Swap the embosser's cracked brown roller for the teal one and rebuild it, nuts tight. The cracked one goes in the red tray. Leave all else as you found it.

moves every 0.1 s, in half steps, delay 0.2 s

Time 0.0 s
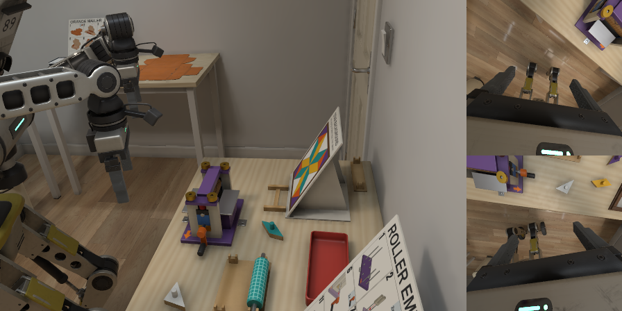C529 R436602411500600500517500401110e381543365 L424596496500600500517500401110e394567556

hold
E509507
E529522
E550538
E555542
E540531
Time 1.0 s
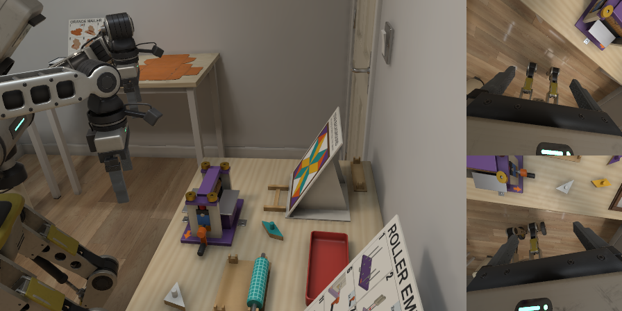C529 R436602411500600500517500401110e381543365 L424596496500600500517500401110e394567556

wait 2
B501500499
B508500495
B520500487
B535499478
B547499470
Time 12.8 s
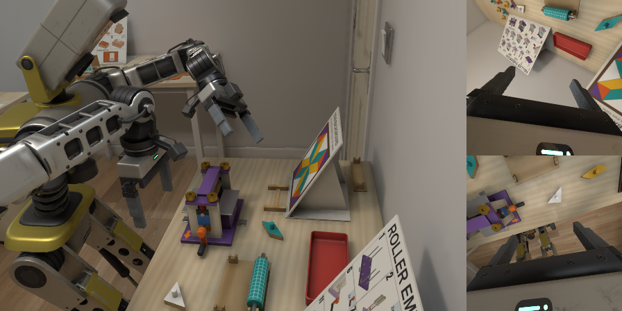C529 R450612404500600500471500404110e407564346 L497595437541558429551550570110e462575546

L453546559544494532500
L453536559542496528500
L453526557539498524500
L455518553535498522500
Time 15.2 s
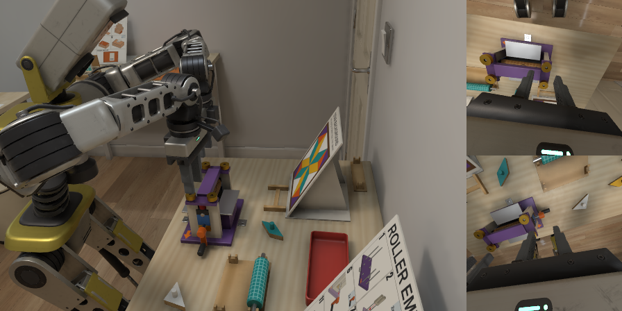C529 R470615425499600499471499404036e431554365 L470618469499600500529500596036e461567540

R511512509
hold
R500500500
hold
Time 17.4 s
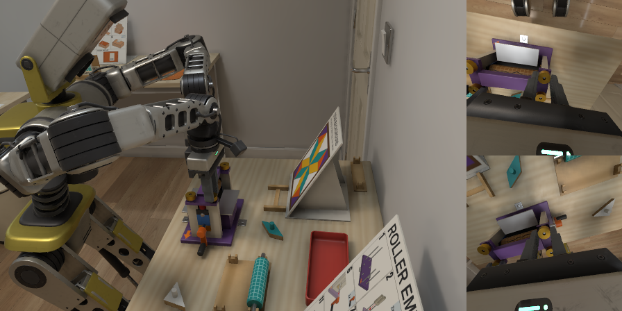C529 R476629433500600500473500404024e440558373 L469629470500600500527500596024e462571542

R500500500500452500500 L500500500500452500500
R500500500500408500500e504514494 L500500500500408500500
R500500500500386500500 L500500500500388500500
R500500500500382500500e504516494 L500500500500384500500e494480498
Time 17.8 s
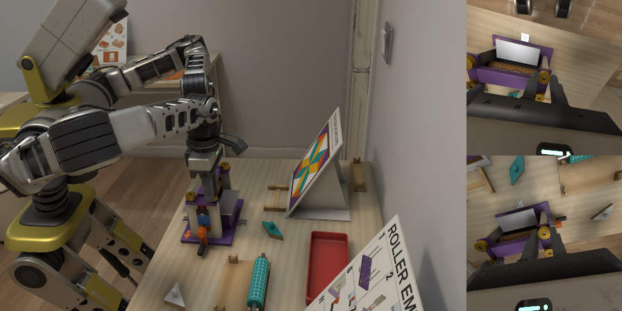C529 R476629433500600500487500401024e441559372 L469629470500600500512500599024e462571542

R500500500500384500500 L500500500500382500500
R500500500500384500500 L500500500500382500500
R500500500500384500500e504516494 L500500500500384500500e494478496
R500500500500382500500 L500500500500384500500
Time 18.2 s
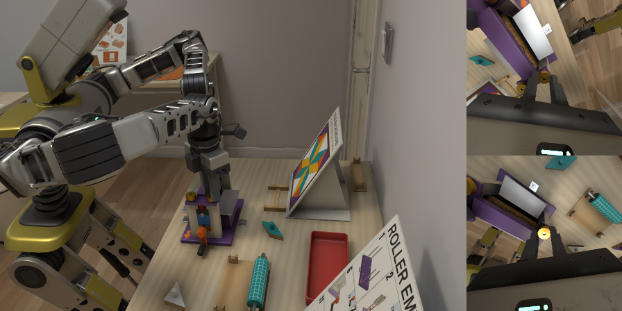C529 R476629433500600500567500426024e441562371 L469629470500600500433500574024e461567542

R500500500500382500500e504514496 L500500500500382500500e492476494
R500500500500384500500 L500500500500382500500
R500500500500384500500e502514496 L500500500500384500500e492476492
R500500500500384500500 L500500500500384500500
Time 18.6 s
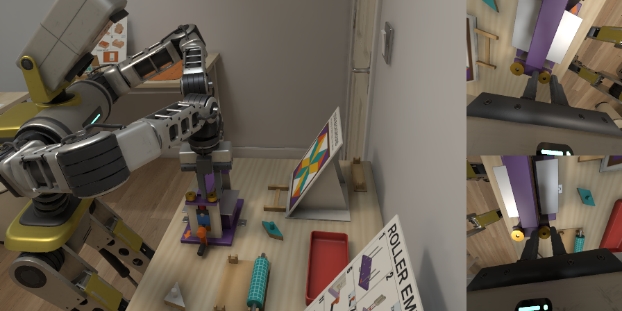C529 R476629433500600500599500515024e443567370 L469629470500600500401500484024e459561541

R500500500500382500500e504514498 L500500500500384500500e489474491
R500500500500382500500 L500500500500382500500
R500500500500384500500e502512498 L502500500500382500500e487472489
R500500500500384500500 L502500500500384500500
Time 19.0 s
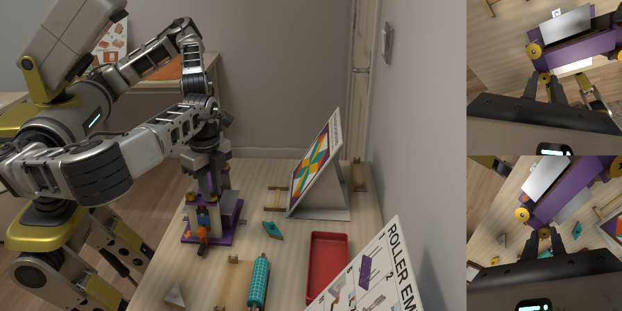C529 R476629433500600500551500586024e443570369 L469629470500600500449500414024e457556539

R498500500500382500500e502510500 L502500500500384500500e485470487
R498500500500390500500 L502500500500392500500
R498500500500432500500 L502500500500432500500
R500500500500480502515 L502500500500478500514
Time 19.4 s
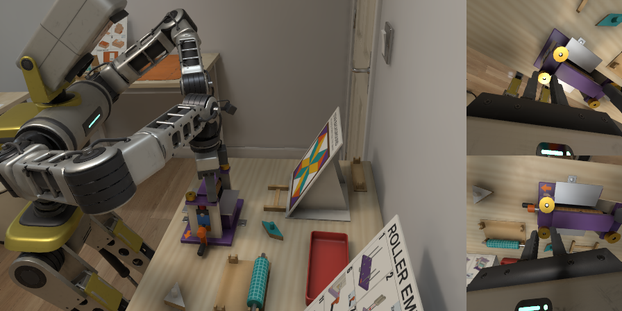C529 R476629433500600500477500597024e444572369 L469629470500600500523500403024e455551537

R500502500500520502510 L502500500500520500510
R500502500500550500500 L500500500500552500500e506510506
R500500500500582500500 L500500500500582500500
R500498500500606500500e496482502 L500500500500604500500e513524511
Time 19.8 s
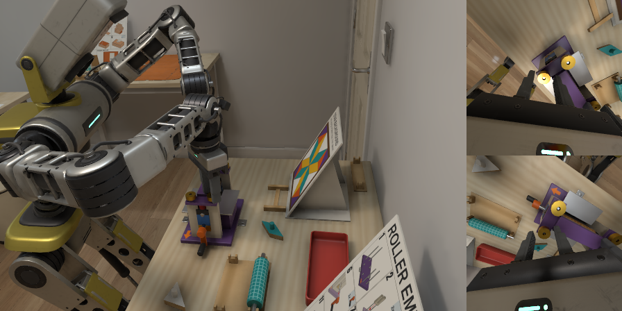C529 R476629433500600500460499592034e444573368 L470629470500600500540500408034e454550537

R500500500500614500500 L500502500500614500500
R500500500500616500500 L500500500500616500500
R500500500500616500500e498486504 L500500500500618500500e511526509
R500500500500618500500 L500500500500618500500
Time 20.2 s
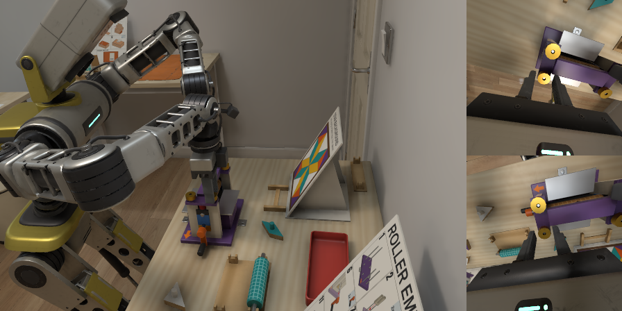C529 R476629433500600500526500597034e443571369 L470629470500600500475500403034e457555539

R498500500500618500500e496482504 L498500500500616500500e508522506
R500500500500616500500 L500500500500616500500
R500500500500616500500 L500500500500616500500e508522506
R500500500500616502500 L500502500500616500500
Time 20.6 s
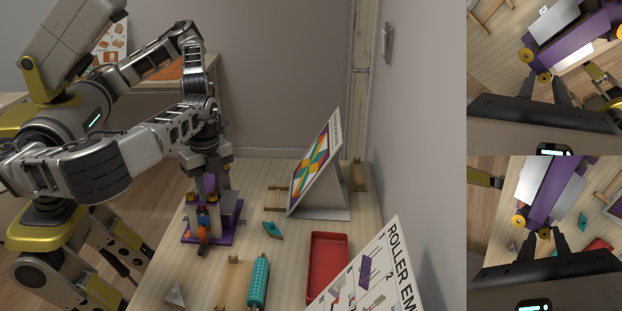C529 R476629433501600500595499532034e442567369 L469629470500600500405500468034e460562541

R500500500500616502500e496480506 L500500500500616500500e506518504
R500500500500618500500 L500500500500618500500
R500498500500618500500 L500500500500618500500
R500500500500616500500e494480506 L500502500500616500500e504516504
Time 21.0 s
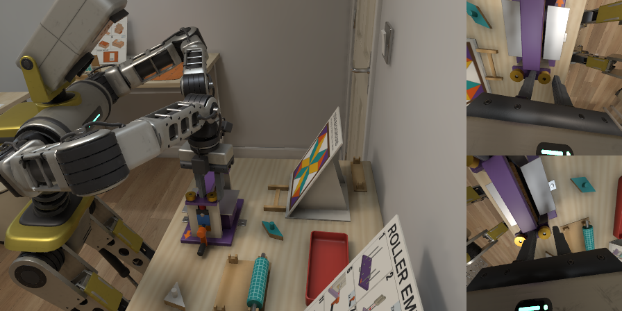C529 R476629433500600500585500447034e442563371 L469629470500600500415500552034e461567541

R500500500500616500500 L500500500498616500500
R498500500500612500500 L500498500498612498500
R500500500500592500500e496482506 L500500500500592500500e502512502
R500500500500566500466 L500500500500566500466
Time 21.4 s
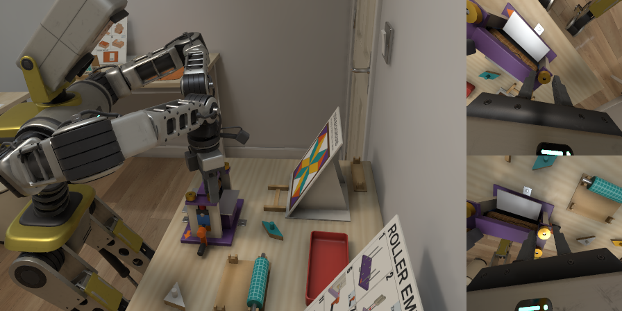C529 R475629433500600500525500403034e441560372 L469629470500600500475500597034e462570542

R500500500500536500500 L500500500500536500500
R500500500500512500500
hold
R500500500500492500500 L500502500500492500500
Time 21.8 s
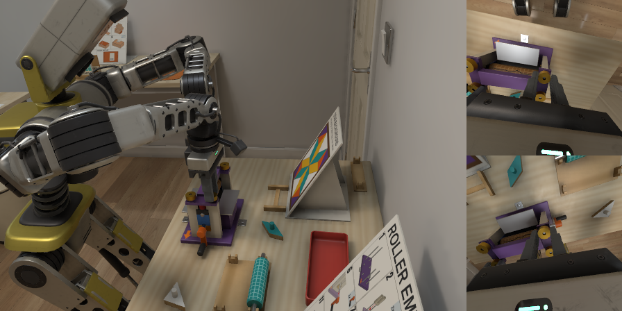C529 R475629434500600500474500404024e440558373 L469629470500600500526500597024e462572542

R500500500500450500500 L500502500500452500500
R500500500500406500500e504516494 L500502500500408500500e496484498
R500500500500388500500 L500502500500386500500
R500500500500384500500e504518494 L500502500500382500500
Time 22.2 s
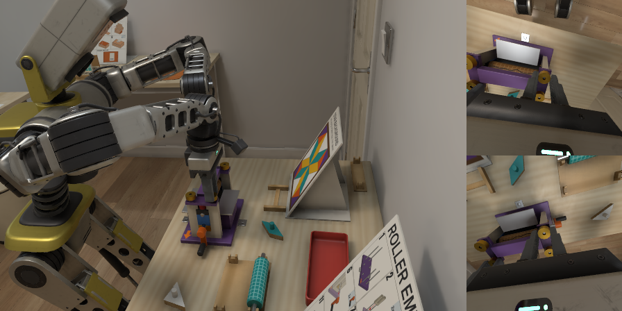C529 R475629433500600500498500400024e441560372 L469629470500600500503500600024e462570542

R500500500500384500500 L500502500500384500500e494478498
R500500500500384500500 L500502500500384500500
R500500500500382500500 L500502500500384500500
R500500500500382500500e504516496 L500502500500384500500e494478494
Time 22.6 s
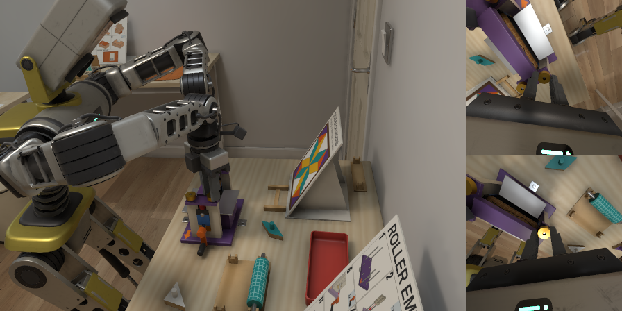C529 R475629433500600500575500434024e442564370 L469629470500600500425500566024e461566542

R500502500500384500500 L500502500500382500500
R500502500500384500500e504514498 L500502500500382502500e492476492
R500502500500384500500 L500502500500384502500
R500502500500382500500 L500502500500384500500
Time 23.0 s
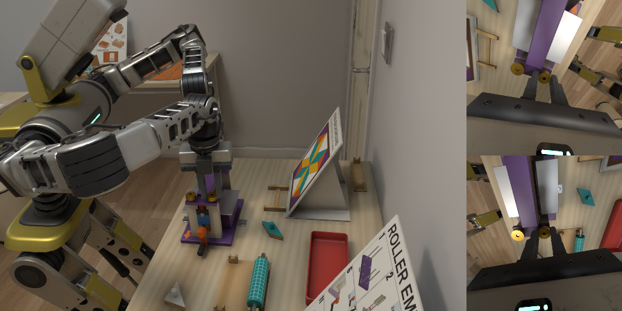C529 R476628433500600500600500504024e442567369 L469629470500600500400500495024e460563541

R498502500500382500500e502512498 L500502500500382500500e490474493
R498502500500384500500 L500502500500382500500
R498502500500384500500 L500502500500384500500e487472491
R498502500500382500500 L500502500500384500500
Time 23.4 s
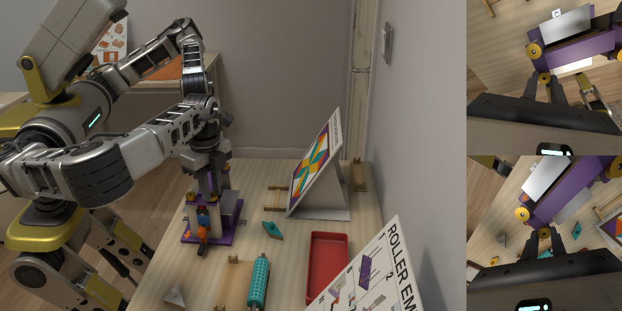C529 R476628433500600500551500586024e443570369 L469629470500600500449500414024e457556539

R498502500500382500500e502510500 L500502500500384500500e487472487
R498502500500392502500 L500502500500392500500
R498502500500432502500 L500502500500432500500
L500502500500474500500
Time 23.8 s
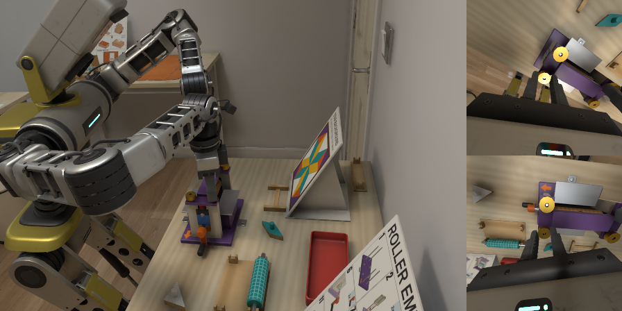C529 R476628434500600500467500595024e444573368 L469629470500600500533500405024e454550537

R498502500500496500500
hold
R498502500500504500514 L500502500500506500515
R498502500500524502510 L500502500500526500510e502504502
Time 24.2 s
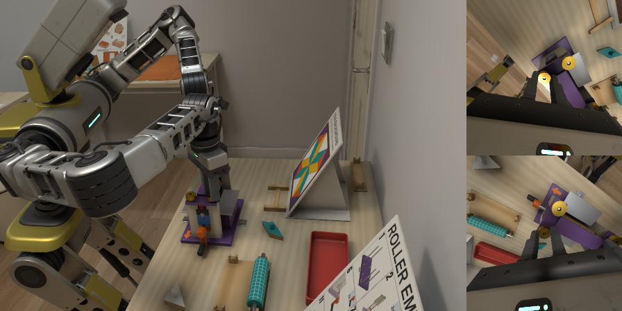C529 R476628434500600500449500586024e444574368 L469629470500600500552500414024e454549536

R500500500500552500500 L500500500500552500500
R502500500500582500500e498488502 L500500500500582500500
R500500500500604500500 L500500500500604500500
R500500500500614500500e496484502 L500500500500614500500e513526509
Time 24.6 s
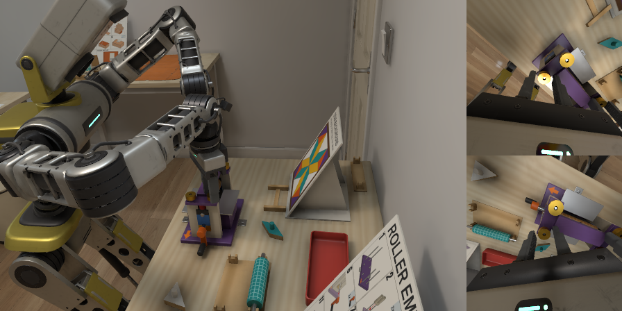C529 R475629433500600500466500594034e444573368 L469629470500600500534500406034e455551537

R500500500500616500500 L502500500500616500500
R500500500500616500500 L500500500500616500500e510524507
R500500500500616500500 L500500500500616500500
R500500500500618500500e496482504 L500500500500618500500
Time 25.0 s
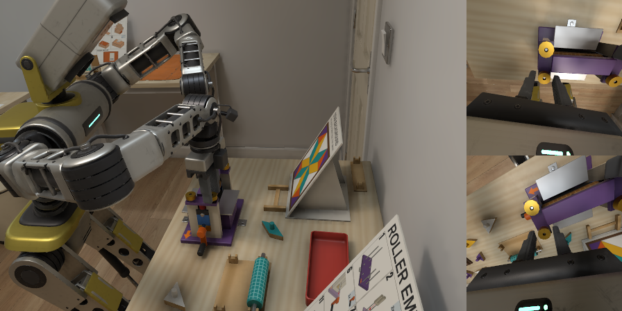C529 R475629433500600501555499583034e443570369 L469629470500600500445500417034e458558540

R500500500500618502500 L500500500500618500500e508522504
R500498500500616502500 L500500500500616500500
R500500500500616500500e496484504 L500500500500616500500
R500500500500616500500 L500502500500616500500e506520502
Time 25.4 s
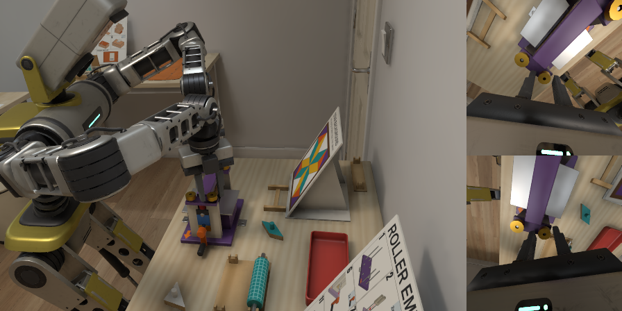C529 R475629433500600500598500521034e442567369 L469629470500600500402500479034e459562541

R500500500500618500500 L500500500500616500500
R500500500500618500500e496482506 L500500500500618500500e506518502
R500500500500616500500 L502500500500618498500
R500500500500616500500e496480508 L500500500500616498500
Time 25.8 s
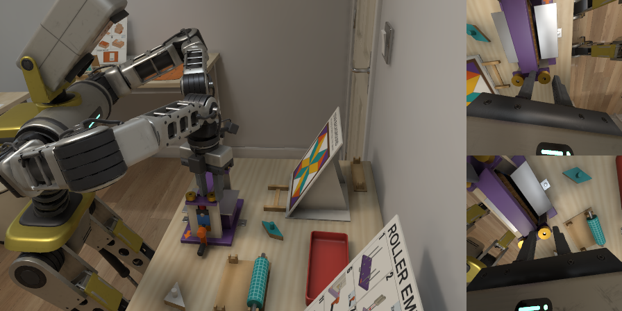C529 R475629434500600500579500438034e442564370 L469629470500600500421500561034e461567542

R500500500500612500500 L500502500500612500500
R500500500500592500500 L500502500500592500500e502508500
R500500500500566500466 L500500500500566500466
R500500500500536500500 L500498500500536500500
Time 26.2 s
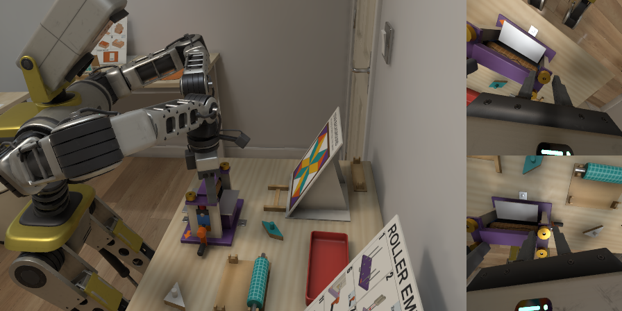C529 R475629433500600500504500400034e441559372 L469629470500600500496500600034e462571542

L500500500
R500500500500502500500
R500500500500492500500 L500500500500492500500
R500500500500450500500e500502498 L500500500500452500500
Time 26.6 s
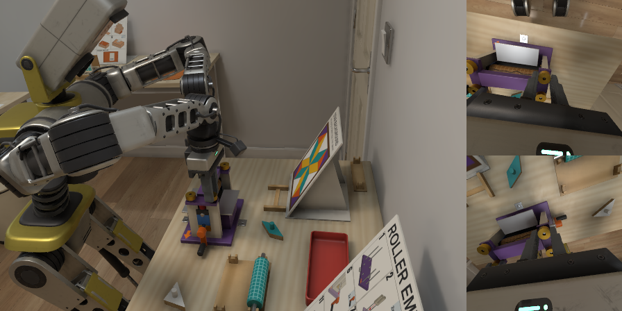C529 R475629434500600500473500404024e441558372 L470629470500600500527500596024e462572542

R500500500500406500500 L500500500500408500500
R500500500500388500500 L500500500500386500500
R500500500500384500500e504518494 L500500500500384500500e496480498
R500500500500384500500 L500500500500384500500
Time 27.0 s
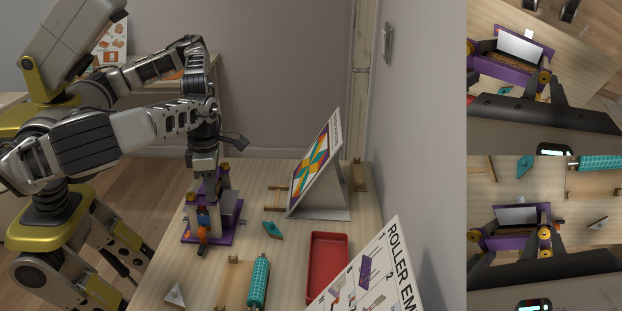C529 R475629433500600500519500402024e441561371 L470629470500600500481500598024e462570542

R500500500500384500500 L500500500500382500500e494478496
R500500500500382500500 L500500500500382500500
R500500500500382500500e504514498 L500500500500384500500e494478496
R500500500500384500500 L500500500500384500500
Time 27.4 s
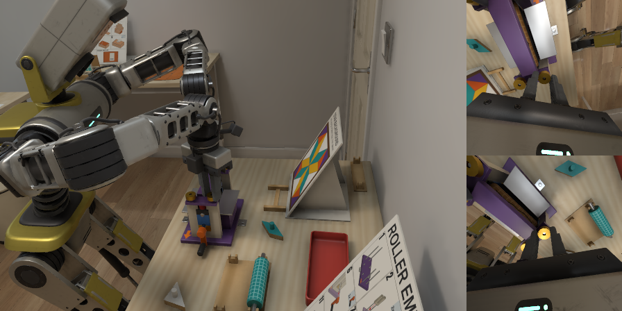C529 R476629433501600500588500452024e442565370 L469629470500600500412500548024e461566542

R500500500500384500500 L500500500500384500500e492476494
R500500500500384500500 L500500500500382500500
R500500500500384500500e504512500 L500500500500382500500e492476492
R500500500500382500500 L502500500500384500500
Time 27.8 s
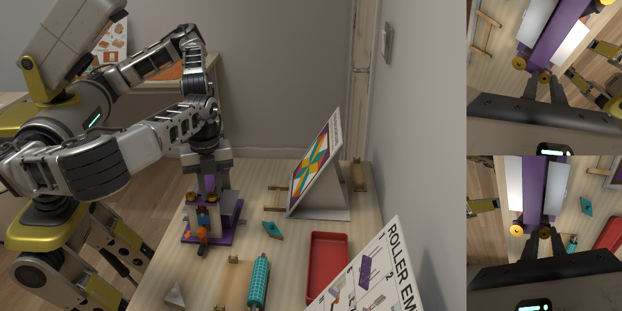C529 R476629433500600500597500526024e443568369 L469629470500600500403500474024e459562541

R498500500500382500500e504510500 L502500500500384500500e489474491
R498500500500384500500 L502500500500382500500
R498500500500384500500 L502500500500382500500e485470489
R498500500500382500500 L502500500500384500500
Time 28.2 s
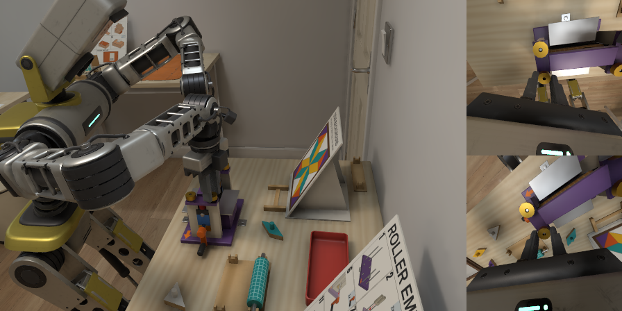C529 R476629433500600500542500591024e443570369 L469629470500600500458500409024e457556539

R498500500500390500500e502508500 L502500500500392500500
R498500500500432500500 L502500500500432500500
R498500500500480500514 L502500500500480498514
R498500500500520500510 L502500500500520498510
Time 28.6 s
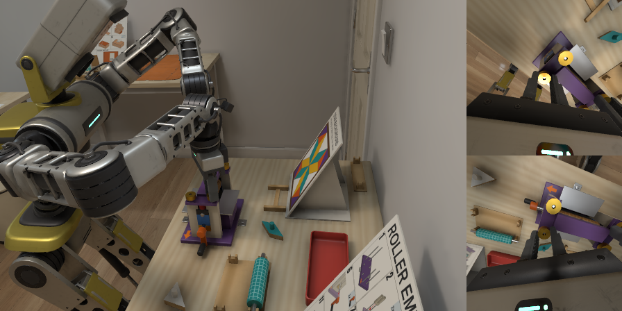C529 R476629434500600500453500588024e444573368 L469629470499600500547500412024e454550537

R500500500500550500500 L500500500500550500500
R500500500500582500500e498488502 L500500500500582500500e508518508
R500500500500606500500 L500500500500606500500
R500500500500614500500 L498500500500614500500
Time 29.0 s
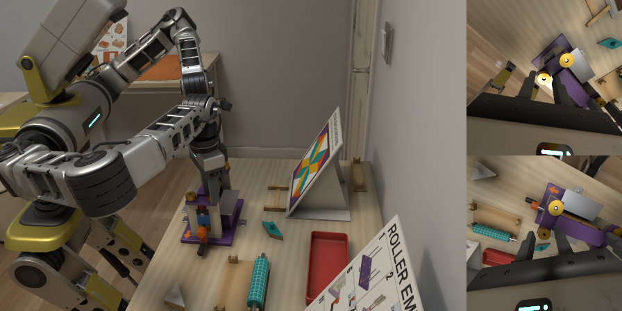C529 R475629433500600500473500596038e444572368 L469629470500600500527500404034e455552538

R500500500500616502500e498486504 L500502500500616500500e512526507
R500500500500616502500 L500502500500616500500
R500500500500616500500 L500500500500616500500
R500500500500618500500e496482504 L500500500500616500500e508522506
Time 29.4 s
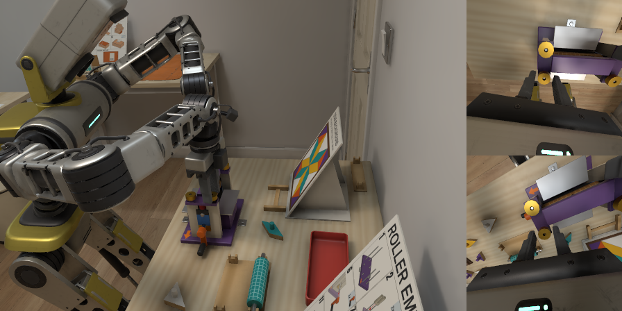C529 R475629433500600500546500589034e443570369 L469629470500600500454500411034e458557540

R500500500500618500500 L500500500500618500500
R500500500500616500500 L500500502500618498500
R500500500500616500500e498484506 L500500500500616500500e506518504
R500500500500616500500 L500500500500616500500
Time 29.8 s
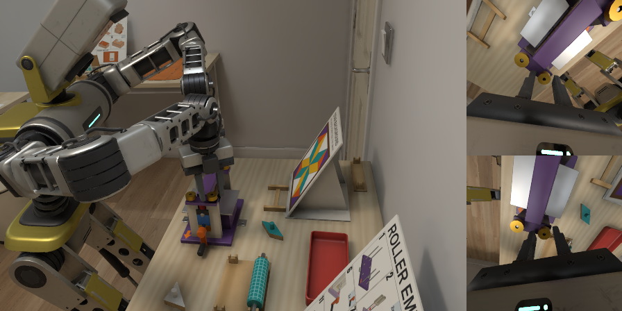C529 R475629433500600500599499510034e442567369 L469629470500600500401500490034e460564541

R500500500500616500500e496480506 L500500500500616500500
R500500500500618502500 L500502500500616500500
R500498500500618500500e494480508 L500500500500616498500e504516502
R500500500500616500500 L500500500500618498500
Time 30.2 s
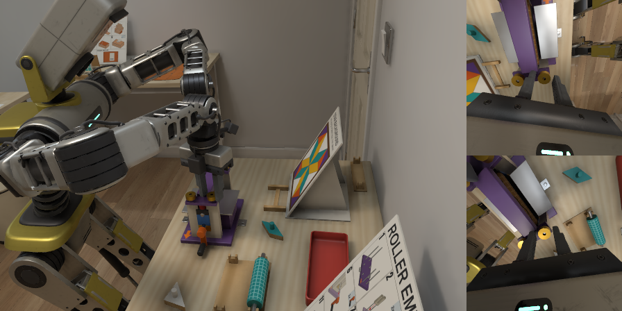C529 R476629433501600500572500430034e442563371 L470629470500600500428500569034e462569542

R500500500500612500500e494480508 L500498500500614500500e504514502
R502500500500592500500 L500500500500592500500
R500500500500566500500 L500500500500566500500
R498500500500536500500 L500502500500536500500
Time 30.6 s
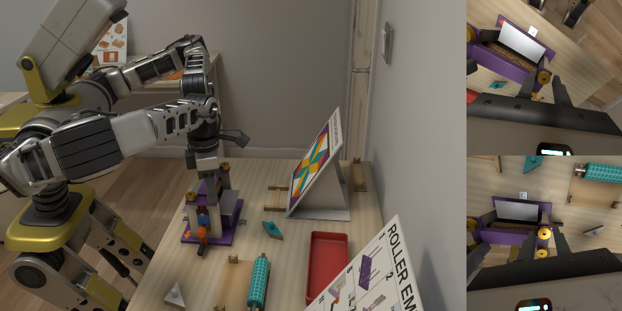C529 R475629433500600500504500400034e441560372 L469629470500600500496500600034e462571542

R500500500
hold
hold
R500500500500500500466 L500500500500500500466
